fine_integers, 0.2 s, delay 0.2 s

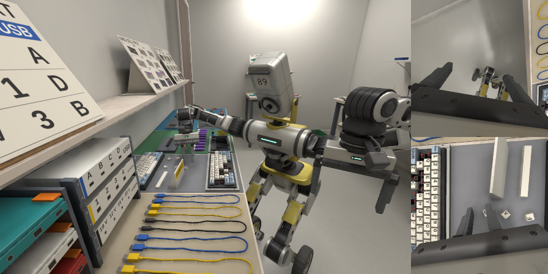R 399 -228 847, 24 36 -90, 82 -57 -1, 26. L 400 340 954, 0 0 -100, 19 -98 0, 110. Base. Camera 865 384 1239, -64 -68 -35, -72 69 -4
39855,-22805,84685,-25384,-13349,-5817,2600,39990,33983,95376,31221,3067,-48,11000,0,0,0

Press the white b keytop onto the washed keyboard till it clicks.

40697,-23697,83795,-24255,-15018,-5597,2600,39995,34011,95339,31225,3069,-49,11000,-3,-2,-2
